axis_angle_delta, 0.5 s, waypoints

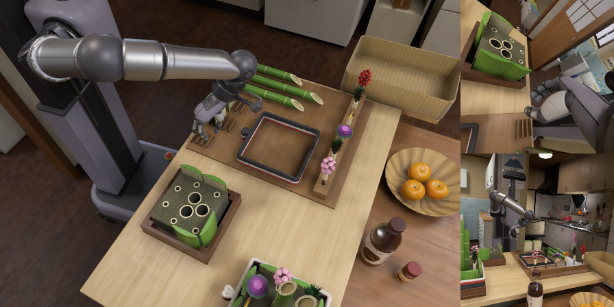R 463 -136 142, -1 -1 -100, -73 -69 1, 19, tips 13 23 104, 20 55 105, 5 55 105, -9 34 55. Base. Camera 720 -624 851, -22 52 -83, 94 33 -4

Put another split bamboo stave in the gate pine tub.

position: -4.9 10.3 0.1; rotation: 0.00 -0.01 -1.00 36.4; gripper: 1.9; thumb: 0.0 0.0 0.0; index: 0.0 0.0 0.0; middle: 0.0 0.0 0.0; ring: 0.0 0.1 -0.1
